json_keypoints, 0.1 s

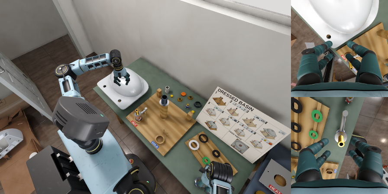R 349 -380 161, 0 0 -100, -98 -22 0, 51, tips 18 -33 131, 19 33 131, -19 33 131, -19 -33 131. L 411 370 249, 0 0 -100, 81 -59 0, 33, tips 19 25 131, 19 -25 131, -19 -25 131, -19 25 131. Base. Camera 111 -288 1013, 35 47 -81, 74 -67 -7
{"right": {"points": [349.1, -379.7, 281.5, 383.8, -371.8, 161.5, 314.8, -387.2, 161.4], "thumb": [18.3, -33.4, 131.1], "index": [18.6, 33.5, 130.7], "middle": [-18.6, 33.1, 130.9], "ring": [-18.6, -32.8, 130.9]}, "left": {"points": [411.3, 370.1, 368.6, 432.7, 354.5, 248.6, 389.6, 385.8, 248.7], "thumb": [18.8, 24.8, 131.2], "index": [18.6, -24.6, 130.9], "middle": [-18.6, -24.8, 131.1], "ring": [-18.6, 24.6, 131.0]}, "base": [0.0, 0.0, 0.000]}

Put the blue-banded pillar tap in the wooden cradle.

{"right": {"points": [347.9, -379.6, 277.1, 382.8, -371.9, 157.2, 313.4, -387.4, 157.1], "index": [18.6, 33.3, 130.8], "middle": [-18.6, 33.9, 130.9], "ring": [-18.6, -33.1, 130.9]}, "left": {"points": [411.5, 370.1, 368.6, 433.1, 354.2, 248.6, 389.4, 385.9, 248.6], "thumb": [18.8, 25.0, 131.2], "index": [18.6, -25.5, 130.9], "middle": [-18.6, -24.7, 131.1], "ring": [-18.6, 24.9, 131.1]}, "base": [0.1, 0.0, 0.000]}
